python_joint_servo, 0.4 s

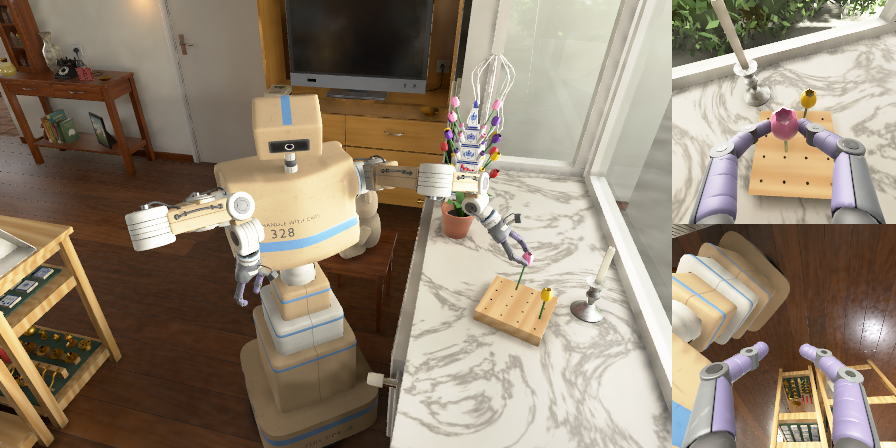R joints 123 30 -88 135 -83 38 -112, 245 -207 236, -15 -5 -99, 62 -78 -5, 36, tips 0 -27 146, 0 26 147. L joints 116 3 105 118 59 -38 -85, 409 624 217, 62 46 -64, 58 -81 -2, 26, tips 0 22 146, 0 -20 146. Torso joints 376. Base. Camera 1205 -324 1110, -77 30 -56, 38 92 -2
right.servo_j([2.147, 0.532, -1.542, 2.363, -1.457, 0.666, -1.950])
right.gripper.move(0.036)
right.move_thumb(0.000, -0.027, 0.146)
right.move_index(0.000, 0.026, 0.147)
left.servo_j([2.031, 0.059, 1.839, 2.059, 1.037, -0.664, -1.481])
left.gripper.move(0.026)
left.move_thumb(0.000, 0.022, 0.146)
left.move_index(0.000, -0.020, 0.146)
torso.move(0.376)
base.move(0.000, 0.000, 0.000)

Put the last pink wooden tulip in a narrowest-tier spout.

right.servo_j([2.146, 0.532, -1.543, 2.363, -1.457, 0.664, -1.951])
left.servo_j([2.134, 0.061, 1.639, 2.188, 1.041, -0.513, -1.483])
left.gripper.move(0.011)
left.move_thumb(0.000, 0.012, 0.143)
left.move_index(0.000, -0.007, 0.142)
